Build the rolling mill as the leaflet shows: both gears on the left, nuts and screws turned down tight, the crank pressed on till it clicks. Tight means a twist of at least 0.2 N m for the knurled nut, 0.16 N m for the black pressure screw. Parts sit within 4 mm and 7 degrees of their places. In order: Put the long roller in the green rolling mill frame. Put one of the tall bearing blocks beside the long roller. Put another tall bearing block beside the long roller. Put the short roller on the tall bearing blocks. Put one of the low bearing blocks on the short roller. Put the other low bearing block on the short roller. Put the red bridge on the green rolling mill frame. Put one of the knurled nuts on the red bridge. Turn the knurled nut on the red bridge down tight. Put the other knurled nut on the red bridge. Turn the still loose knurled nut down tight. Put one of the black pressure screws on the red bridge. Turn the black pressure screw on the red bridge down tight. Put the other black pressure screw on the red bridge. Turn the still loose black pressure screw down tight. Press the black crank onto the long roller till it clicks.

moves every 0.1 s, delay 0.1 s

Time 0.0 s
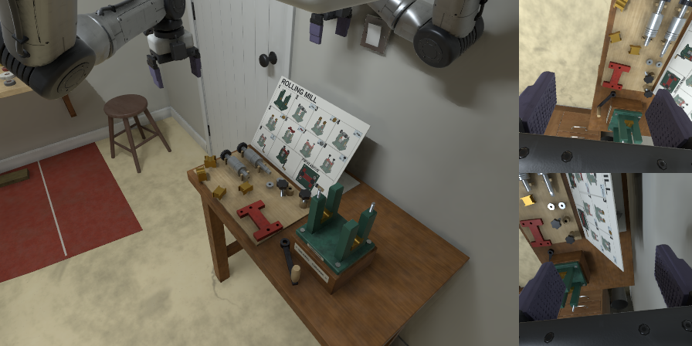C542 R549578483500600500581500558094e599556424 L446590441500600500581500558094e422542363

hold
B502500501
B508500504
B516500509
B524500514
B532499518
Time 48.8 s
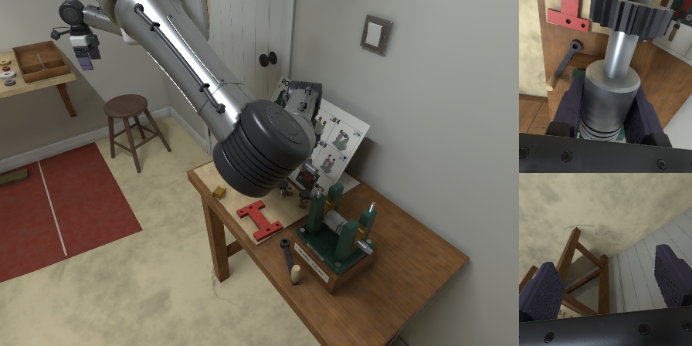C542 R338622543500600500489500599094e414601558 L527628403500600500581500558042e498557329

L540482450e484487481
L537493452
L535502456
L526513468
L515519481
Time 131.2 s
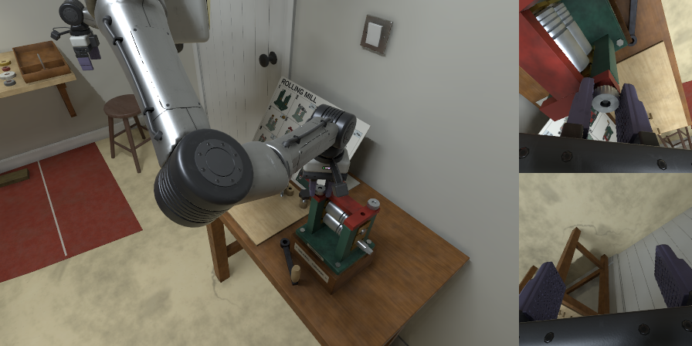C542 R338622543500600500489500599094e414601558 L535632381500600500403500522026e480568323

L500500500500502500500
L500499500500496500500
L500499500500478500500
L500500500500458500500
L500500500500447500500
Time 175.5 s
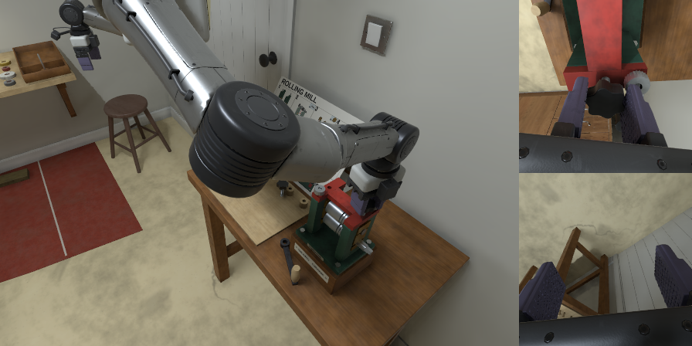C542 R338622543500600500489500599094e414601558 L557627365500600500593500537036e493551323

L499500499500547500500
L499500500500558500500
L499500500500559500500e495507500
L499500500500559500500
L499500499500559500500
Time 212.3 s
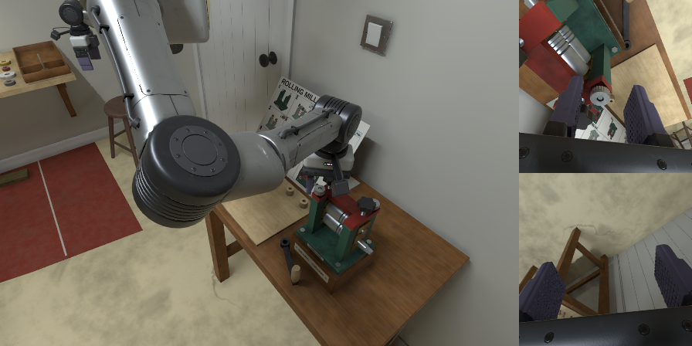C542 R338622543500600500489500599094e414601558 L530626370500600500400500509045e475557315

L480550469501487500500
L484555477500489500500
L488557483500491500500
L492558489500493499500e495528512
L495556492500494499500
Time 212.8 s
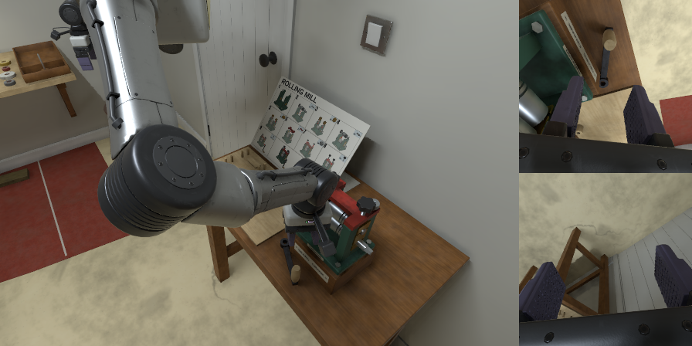C542 R338622543500600500489500599094e414601558 L523654358500600501401500490045e469563316

L496546496500496500500
L499533499500497500500
L500521500
L500513500
L500506500
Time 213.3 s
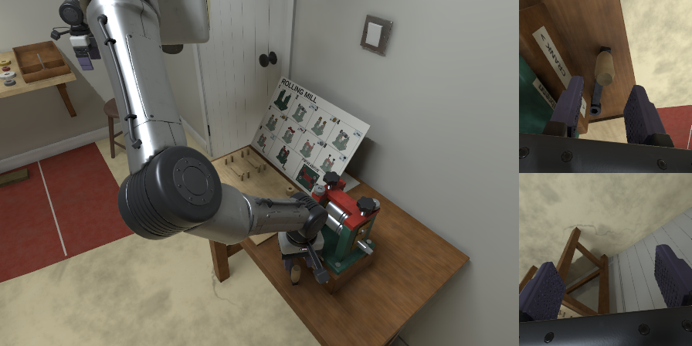C542 R338622543500600500489500599094e414601558 L522671357500600501401500485045e470572322

hold
hold
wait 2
L501506499
L501513498499501500500
L501519499499502500500
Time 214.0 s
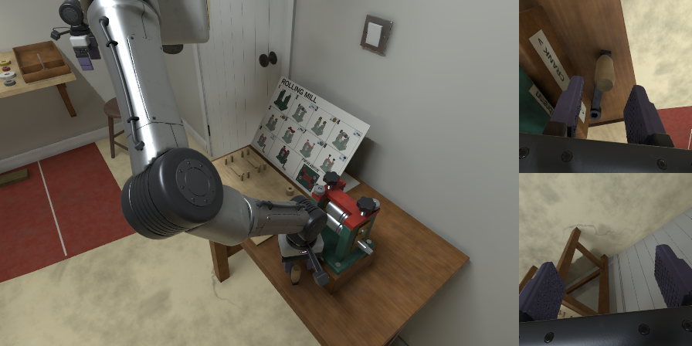C542 R338622543500600500489500599094e414601558 L522674356500600500401500486045e470574323

L501521500
L500517500
L500511500
L500505500
hold
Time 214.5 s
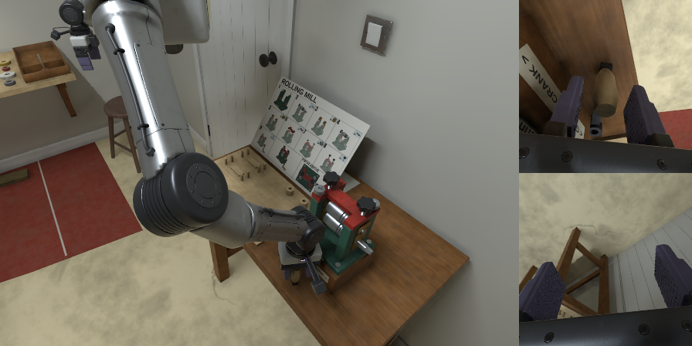C542 R338622543500600500489500599094e414601558 L522681357500600500401500487045e471578327

hold
L500500499500500500460
L500500499500500500460
L500500500500500500460
hold
L500500500500500500462
hold
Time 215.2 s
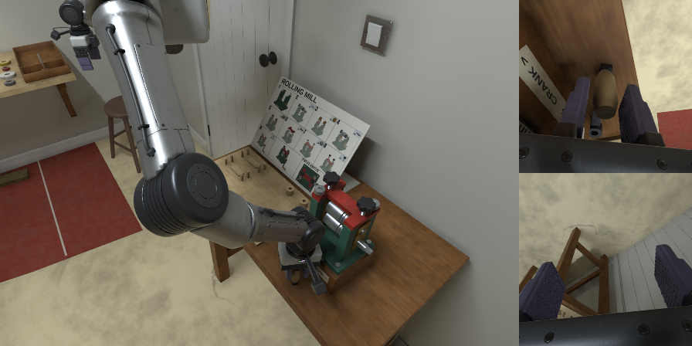C542 R338622543500600500489500599094e414601558 L522681356500600500401500487024e471578327

hold
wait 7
L501500499
hold
hold
hold
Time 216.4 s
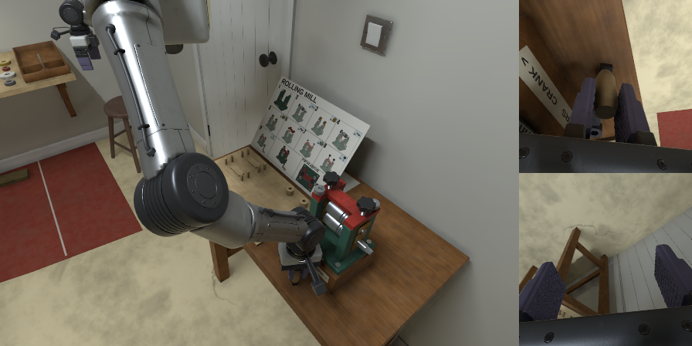C542 R338622543500600500489500599094e414601558 L522681356500600500401500487023e471578327

L500497500500499500500
L500494500500497500500
L500494500500488500500
L500497501501479500500
L500499501501472500500
L500499501500470500500
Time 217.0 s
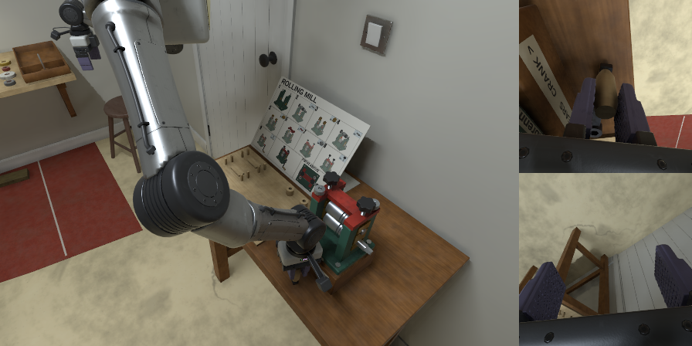C542 R338622543500600500489500599094e414601558 L522680357500600500406500466023e473576326

L500499500500475500500
L500500500501483500500
L500503500501491500500
L500505500
L500503501
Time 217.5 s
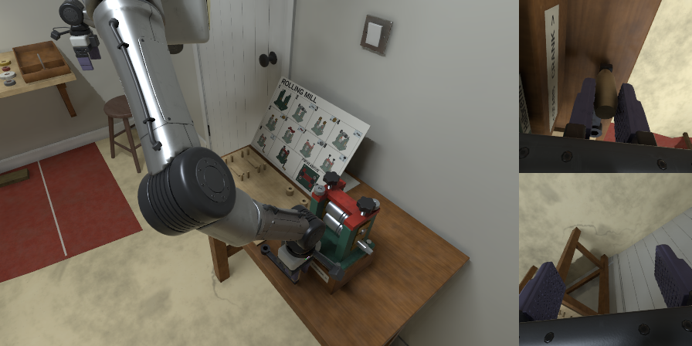C542 R338622543500600500489500599094e414601558 L522681357500600500422500437023e474576326

hold
L500499500500500500500
hold
L500500500500500500521
hold
hold
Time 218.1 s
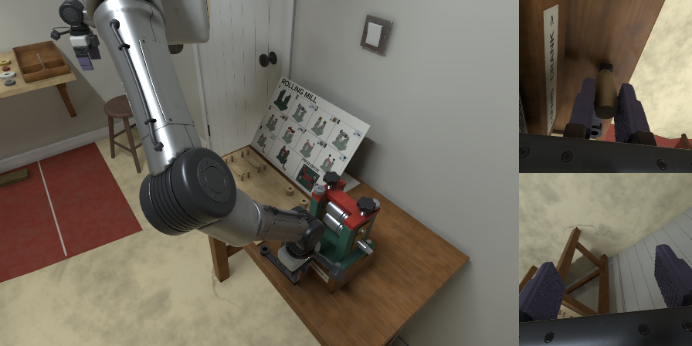C542 R338622543500600500489500599094e414601558 L522681357500600500422500437023e474576326

hold
hold
hold
L499500501
L496501506
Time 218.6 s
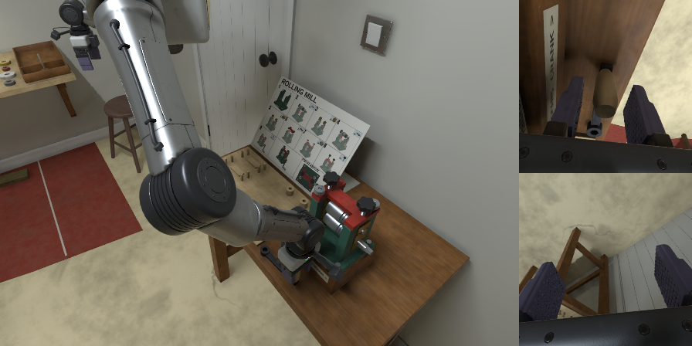C542 R338622543500600500489500599094e414601558 L522681357500600500422500437044e474576326

L490501513
L480501524e491506502
L473501531500500500488e488508502
L474502531
L480502525
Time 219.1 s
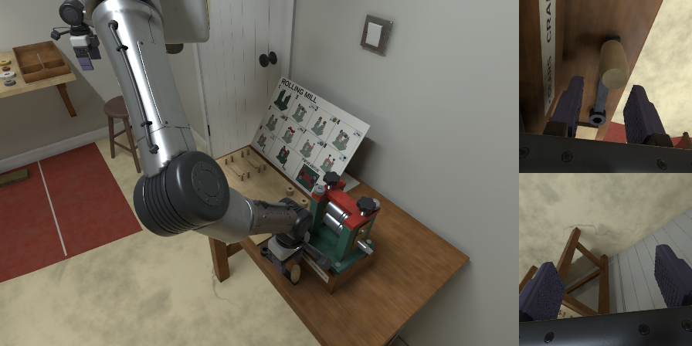C542 R338622543500600500489500599094e414601558 L514681367500600500422500437044e470579327

L487500516
L491500510
hold
hold
L500500500
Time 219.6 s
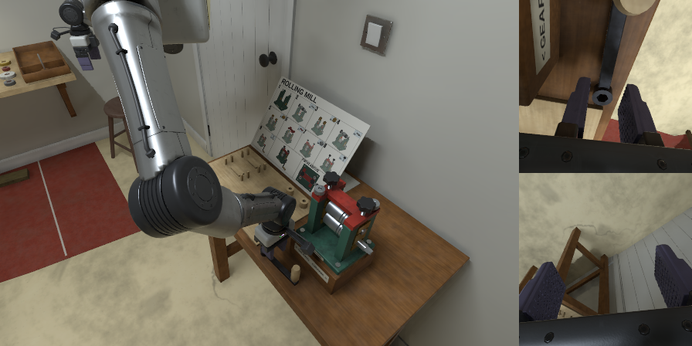C542 R338622543500600500489500599094e414601558 L508682373500600500422500437032e469580328

hold
L500501501
L500508500500499501500
L500516500500498501500
L499523500
L499525500500499500500
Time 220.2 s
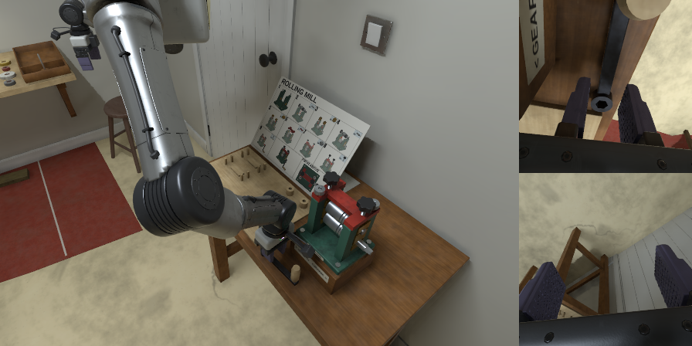C542 R338622543500600500489500599094e414601558 L508688374499600500423500436032e470583331

L499520499
L500513499
hold
L500502500
hold
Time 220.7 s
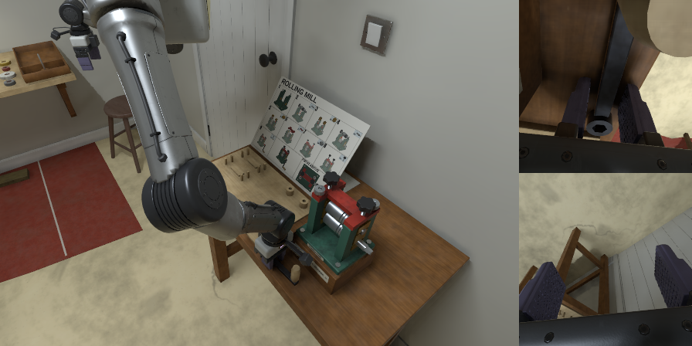C542 R338622543500600500489500599094e414601558 L508694373499600500424500436032e470587335

L500500500500500500468
hold
hold
hold
hold
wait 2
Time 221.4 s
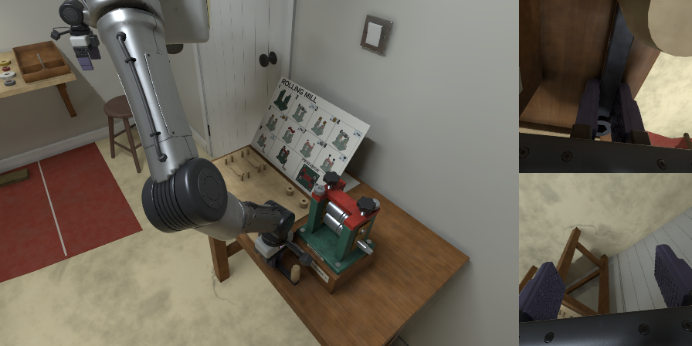C542 R338622543500600500489500599094e414601558 L508694373499600500424500436015e470587335

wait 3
L500493500
L500486500500502500500
L501478499500504499500
L500475499500506499500
L499480499500505500500
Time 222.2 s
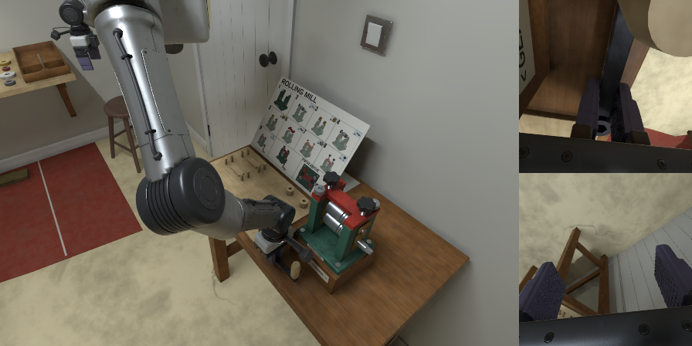C542 R338622543500600500489500599094e414601558 L508686373500600500420500440015e469582330

L499488499500503500500
L500494500
hold
hold
hold
B499502500
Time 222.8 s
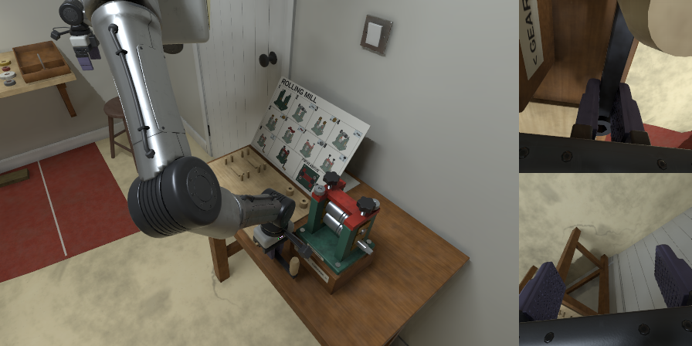C542 R338622543500600500489500599094e414601558 L508683373500600501419500442015e469580328

B496507500
B491515500
B486524500
B482533500
B478540500
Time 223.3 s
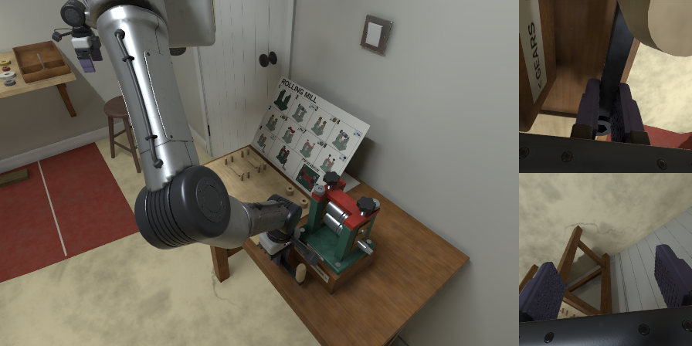C542 R344622535500600500489500599094e420601549 L514683365500600501419500442015e475581320

B474546499
B471552499
B468556500
B466560500
B465562500
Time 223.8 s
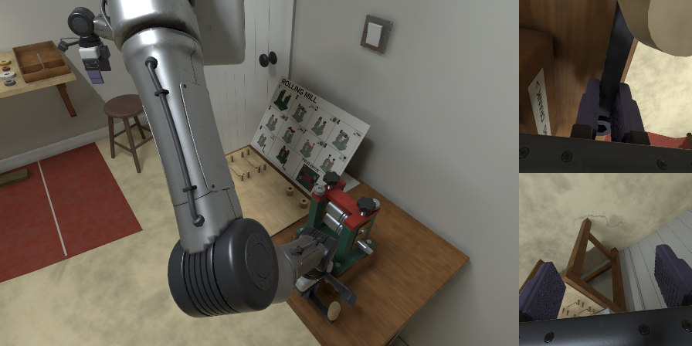C542 R362622510500600500489500599094e439601524 L532683340500600501419500442015e493581294

B465563500
B465563500
B465562500
B466560500
B468556500
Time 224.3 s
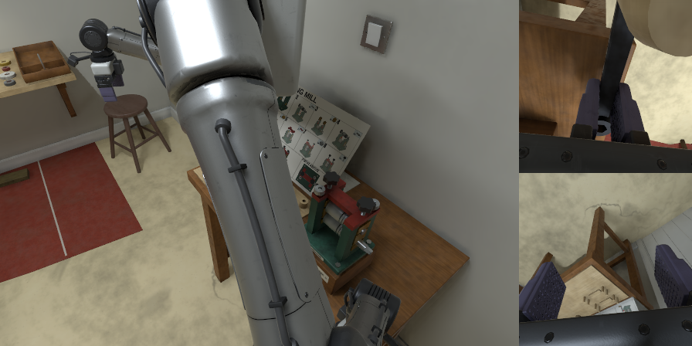C542 R384622479500600500489500599094e460601494 L554683309500600501419500442015e514581264

B471552499
B474546499
B477540500
L500500501 B481533500
B486525500
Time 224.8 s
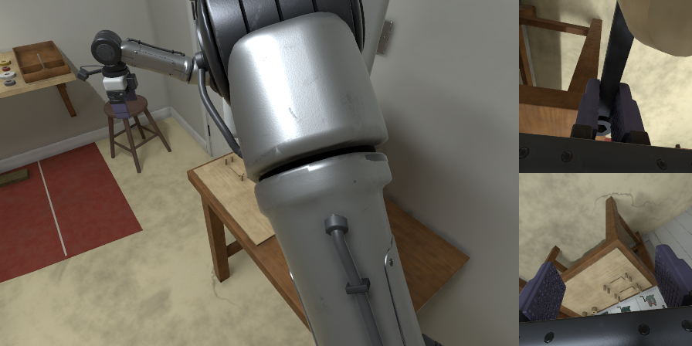C542 R400623458500600500489500599094e476601472 L569683287500600501419500442015e530581243

B491517500
B495508500
hold
hold
hold
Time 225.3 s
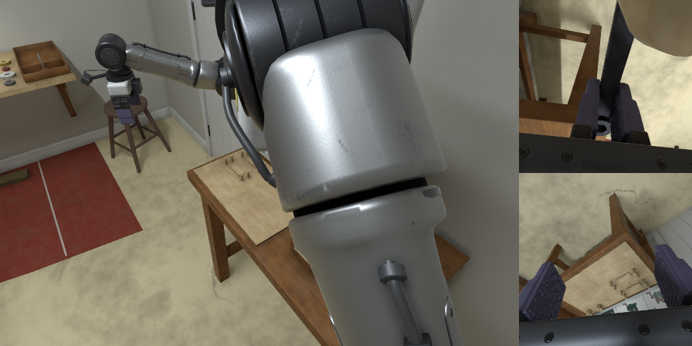C542 R403622455500600500489500599094e479601468 L572683284500600501419500442015e533581239

hold
hold
hold
hold
L498497507502500501500
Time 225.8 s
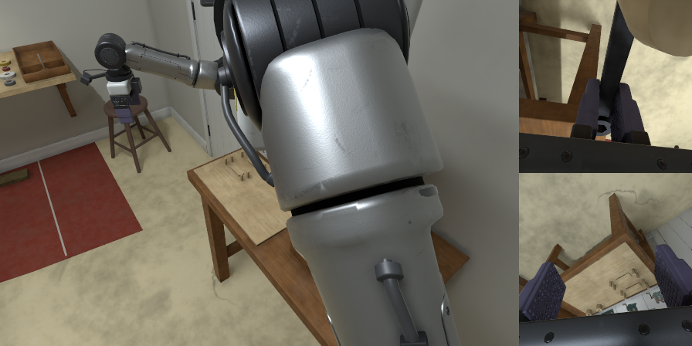C542 R402622454500600500489500599094e479601468 L572683284500600501419500442015e533581239

L497495516504500503500
L495493526506500504500
L493492531507500505500
L493492527507500505500
L495494521508500506500
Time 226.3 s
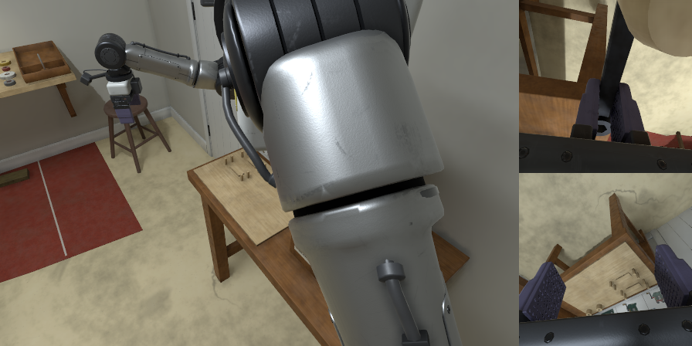C542 R403622454500600500489500599094e479601468 L569680296493599511419500442015e534582240

L495494520513500510500
L494493525519500515500
L491490533526500519500
L490487540531500522500e502515517
L490484544534500524500e499523524
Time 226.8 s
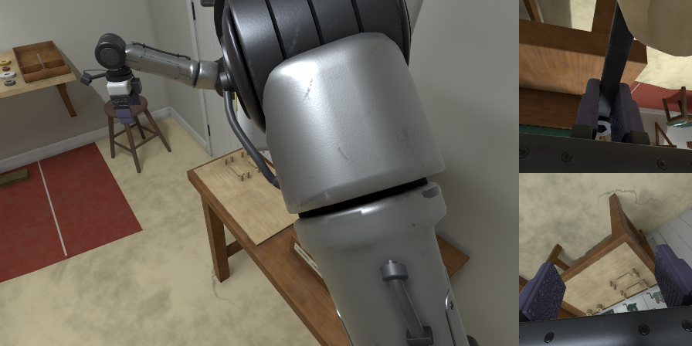C542 R403622454500600500489500599094e479601468 L565676310467582546419499442015e537585245

L489482546536500525500e499528532
L490482543535500525500
L492483538532500523500
L494486529527500519500
L496489521520500515500
